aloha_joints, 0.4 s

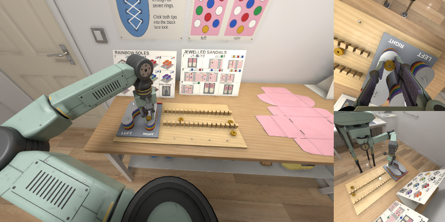R joints -80 103 72 121 69 98 112, 597 112 94, 0 0 -100, -41 91 0, 25. Torso joints 585. Base. Head 3 45. Camera 237 4 497, 71 4 -71, 5 -100 0
[-1.392, 1.797, 1.255, 2.104, 1.207, 1.717, 1.946, 0.21, 0.585, 0.000, 0.000, 0.000, 0.051, 0.785]

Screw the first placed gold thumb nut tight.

[-1.371, 1.745, 1.221, 2.102, 1.233, 1.777, 2.798, 0.00, 0.584, 0.000, 0.000, 0.000, 0.050, 0.785]
